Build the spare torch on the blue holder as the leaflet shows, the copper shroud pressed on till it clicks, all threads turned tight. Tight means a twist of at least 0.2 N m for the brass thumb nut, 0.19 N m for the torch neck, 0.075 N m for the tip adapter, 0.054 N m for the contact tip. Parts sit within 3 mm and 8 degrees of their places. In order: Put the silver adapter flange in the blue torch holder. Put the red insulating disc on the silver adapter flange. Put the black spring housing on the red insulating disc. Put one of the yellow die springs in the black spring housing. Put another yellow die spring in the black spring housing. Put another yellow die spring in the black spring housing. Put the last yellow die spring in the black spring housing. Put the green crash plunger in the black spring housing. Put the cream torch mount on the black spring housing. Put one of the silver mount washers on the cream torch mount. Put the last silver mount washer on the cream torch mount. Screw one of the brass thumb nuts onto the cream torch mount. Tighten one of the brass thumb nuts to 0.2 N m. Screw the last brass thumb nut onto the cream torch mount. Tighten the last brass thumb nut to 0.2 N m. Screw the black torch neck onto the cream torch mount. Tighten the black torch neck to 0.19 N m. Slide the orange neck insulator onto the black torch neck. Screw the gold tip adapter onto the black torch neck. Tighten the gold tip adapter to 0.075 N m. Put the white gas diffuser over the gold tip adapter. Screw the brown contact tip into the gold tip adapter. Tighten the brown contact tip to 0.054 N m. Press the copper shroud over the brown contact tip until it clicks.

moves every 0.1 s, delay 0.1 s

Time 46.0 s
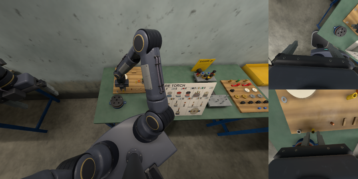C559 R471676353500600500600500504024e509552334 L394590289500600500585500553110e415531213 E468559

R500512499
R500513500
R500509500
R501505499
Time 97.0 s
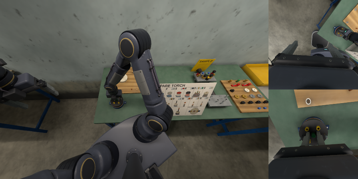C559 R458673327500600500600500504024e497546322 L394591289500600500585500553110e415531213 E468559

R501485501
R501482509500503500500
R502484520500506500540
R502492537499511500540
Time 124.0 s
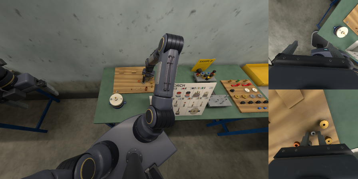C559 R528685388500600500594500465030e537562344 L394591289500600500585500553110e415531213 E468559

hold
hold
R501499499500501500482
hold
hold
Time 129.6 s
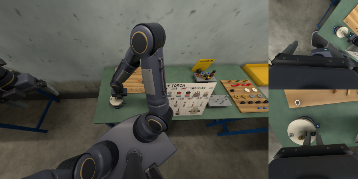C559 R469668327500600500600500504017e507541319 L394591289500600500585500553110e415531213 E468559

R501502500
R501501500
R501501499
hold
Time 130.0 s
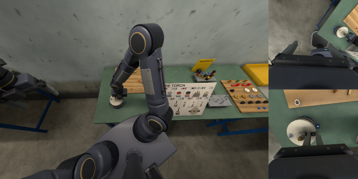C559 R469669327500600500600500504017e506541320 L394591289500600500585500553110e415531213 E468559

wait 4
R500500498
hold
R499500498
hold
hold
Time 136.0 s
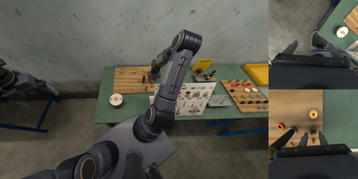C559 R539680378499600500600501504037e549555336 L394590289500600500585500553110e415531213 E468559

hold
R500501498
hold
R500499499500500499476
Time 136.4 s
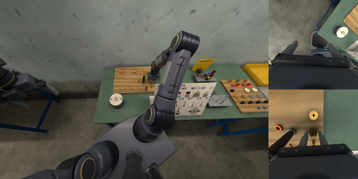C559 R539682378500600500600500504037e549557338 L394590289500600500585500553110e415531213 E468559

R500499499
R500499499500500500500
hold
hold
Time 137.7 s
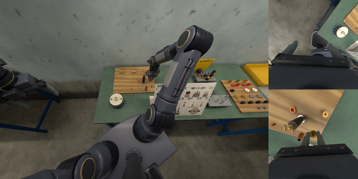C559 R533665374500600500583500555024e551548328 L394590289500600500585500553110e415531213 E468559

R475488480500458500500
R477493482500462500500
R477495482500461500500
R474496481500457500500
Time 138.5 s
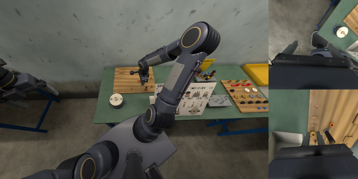C559 R511659358500600500467500594024e550543321 L394591289500600500585500553110e415531213 E468559

R472496481500449500500
R471496481500449500500
R471495482500449500500
R471495482500449500500
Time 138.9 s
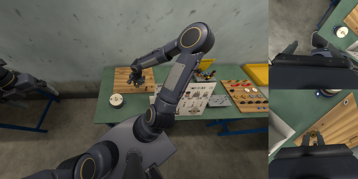C559 R499658350500600500411500546024e549544324 L394591289500600500585500553110e415531213 E468559

R472495482500450500500
R471496482500450500500
R470496483500451500500
R468495484500451501500e489514519
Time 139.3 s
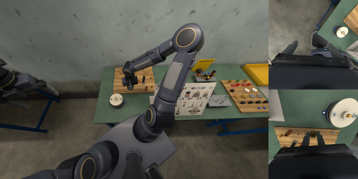C559 R488656344500600500402500482024e546547329 L394591289500600500585500553110e415531213 E468559

R466495483500450501500e487517521
R466495483500450500500
R463494482500450500500
R459494482500451500500
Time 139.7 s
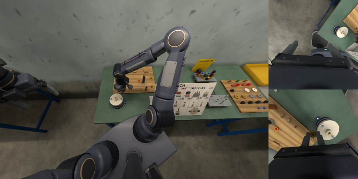C559 R472654336500600500447500415024e540553337 L394591289500600500585500553110e415531213 E468559

R454497480500451500500
R452501479500454500500e458530523
R462509482500470501500e463530519
R474517488500486501500
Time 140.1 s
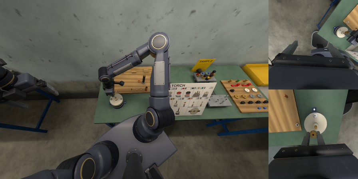C559 R453654328500600500511500401024e525563346 L394591289500600500585500553110e415531213 E468559

R487517493
R496512497
R500506499
R501502499500500500500
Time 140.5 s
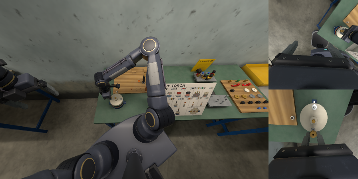C559 R448660326500600500518500402024e516570349 L394591288500600500585500553110e415531213 E468559

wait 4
R501499500
R502499500
hold
hold
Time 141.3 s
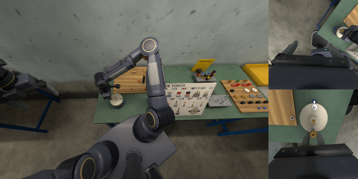C559 R448661326500600500518500402024e516570349 L394591289500600500585500553110e415531213 E468559

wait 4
R500500500
R500501500
R500502500
R501503499
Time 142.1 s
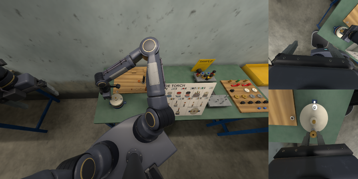C559 R448661326500600500518500402024e515570349 L394591289500600500585500553110e415531213 E468559

R501504499
R501505499
R500505499
R500505499
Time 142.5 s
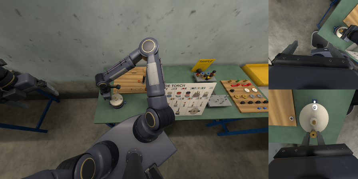C559 R448663326500600500518500402024e515571350 L394591289500600500585500553110e415531213 E468559

R501504500
R501499499
hold
hold
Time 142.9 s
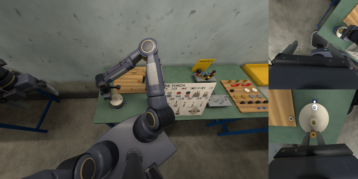C559 R448664326500600500518500402024e514572350 L394591289500600500585500553110e415531213 E468559

hold
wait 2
R500500500500517500500
R500500500500536500500
R500500499500549500500
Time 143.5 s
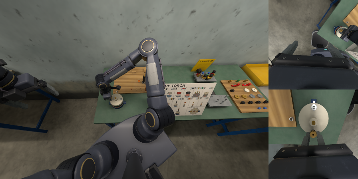C559 R448664326500600500515500401024e514571349 L394591288500600500585500553110e415531213 E468559

R500500499500555500500
R500500499500557501500e496489492
R500500499500559501500
R500500499500558500500
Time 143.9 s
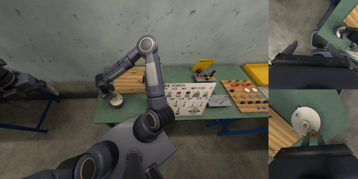C559 R448664326500600500437500422024e512565346 L394591289500600500585500553110e415531213 E468559

R500500499500559500500
R500500499500558501500
R500500499500558501500
R500500499500558500500e493490490
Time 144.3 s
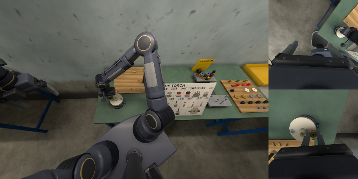C559 R448664326500600500400500497024e509559341 L394591289500600500585500553110e415531213 E468559

R500500499500559500500
R500500499500558501500
R500500499500558501500
R500500499500559500500
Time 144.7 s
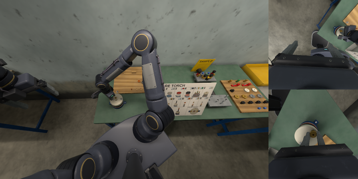C559 R448664326500600500432500573024e506554336 L394591289500600500585500553110e415531213 E468559

R500500499500558500500
R500500499500557500500
R500500499500557501500
R500500499500558501500e491492487
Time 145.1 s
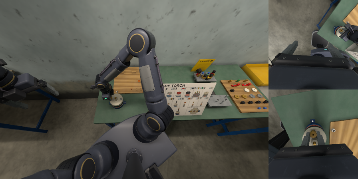C559 R448664326500600500500500600024e502549329 L394591289500600500585500553110e415531213 E468559

R500500499500558500500
R500500499500558500500
R500500499500558500500
R500500499500559500500
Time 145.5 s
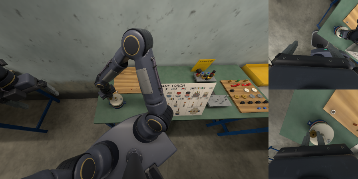C559 R448664326500600500582500558024e498546323 L394591289500600500585500553110e415531213 E468559

R500500499500559500500
R500501499500558500500
R500501499500558500500
R500501499500557500500
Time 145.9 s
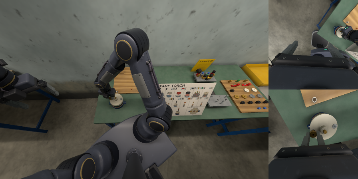C559 R448664326500600500597500475024e493543314 L394591289500600500585500553110e415531213 E468559

R500501499500559500500e489498482
R500501499500558500500
R500501499500557500500
R500501499500558500500
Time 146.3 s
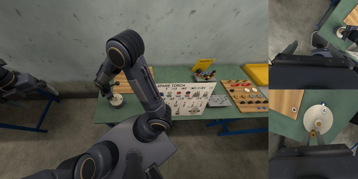C559 R448664326500600500545500411024e489541307 L394591289500600500585500553110e415531213 E468559

R501501499500558500500
R501501499500553500500e477504468
R501501499500546500500e473507462
R500501499500527500500
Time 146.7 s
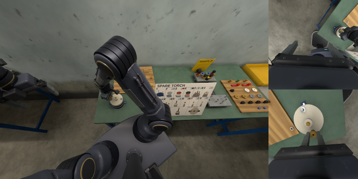C559 R448664326500600500464499407024e482542296 L394591289500600500585500553110e415531213 E468559

R500501499501510499500
hold
hold
R501499499500500500500
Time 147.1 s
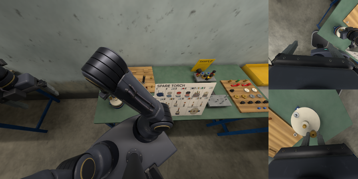C559 R448664326500600500442500419024e477543289 L394591289500600500585500553110e415531213 E468559

hold
hold
hold
R501499499500500500500
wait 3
R501499499500500500510
R501499499500500500506
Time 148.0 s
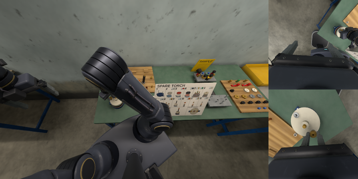C559 R448664326500600500441500419024e478543289 L394591289500600500585500553110e415531213 E468559

hold
hold
hold
R501499500500488500500e499501500
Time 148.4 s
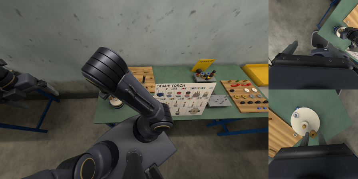C559 R448664326500600500441500419030e478543289 L394591289500600500585500553110e415531213 E468559

R501499500500470500500
R501498500500455500500
R501499500500447500500
R501499500500443500500
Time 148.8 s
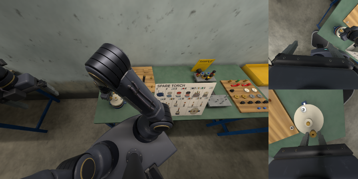C559 R448664326500600500485500401030e479542291 L394591289500600500585500553110e415531213 E468559

R501499500500442500500
R501499499499443500500
R501499499499442500500
R501499500500441500500
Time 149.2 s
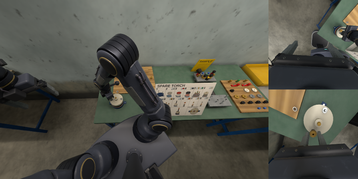C559 R448664326500600500565500424030e485541300 L394591289500600500585500553110e415531213 E468559

R501499500500442501500
R501500499500441500500
R501500499500442500500
R501499500500442500500
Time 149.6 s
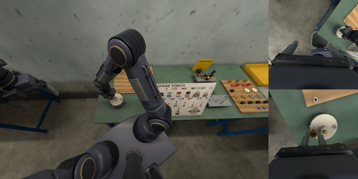C559 R448664326500600500600500500030e491542309 L394591289500600500585500553110e415531213 E468559

R502499500500442500500
R501500499500443500500
R501500499500441500500
R501499500500443500500
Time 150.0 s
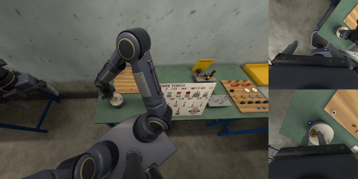C559 R448664326500600500565500576030e496543317 L394591289500600500585500553110e415531213 E468559

R501499500500442500500
R501500499500442500500
R501500499500442500500
R501500499500442500500
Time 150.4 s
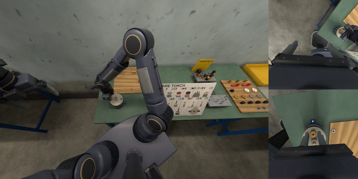C559 R448664326500600500486500599030e500547324 L394591289500600500585500553110e415531213 E468559

R501499500500441500500
R501499500500442500500
R501500500501441500500
R500500499500441500500
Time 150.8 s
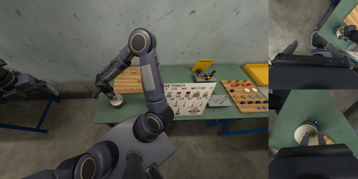C559 R448664326500600500416500555030e504551331 L394591289500600500585500553110e415531213 E468559

R501500499500442500500
R501499500500442500500
R501499499500442500500
R500500499500442501500e509515515
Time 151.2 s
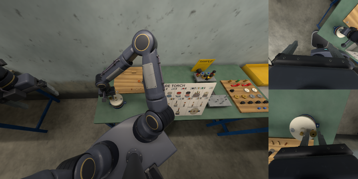C559 R448664326500600500404500472030e508556337 L394591289500600500585500553110e415531213 E468559

R501500499500442501500
R501500500500444500500
R501499500500450500483e507517514
R501499499500465500500
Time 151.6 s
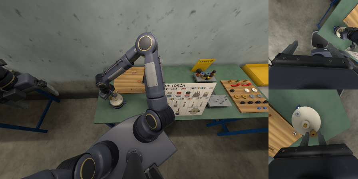C559 R448664326500600500455500411030e511561343 L394591289500600500585500553110e415531213 E468559

R501500499500483500500
hold
hold
hold
